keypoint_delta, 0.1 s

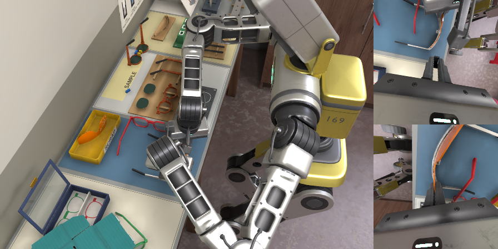R 6 994 742, -4 98 17, -98 -2 -17, 2. L -27 919 595, 10 93 36, 96 0 -27, 12. Base. Camera 1040, 1 77 64, 100 -1 0

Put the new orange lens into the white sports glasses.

R499507500497500501506500503 L500500500489500503511500497 B500500500
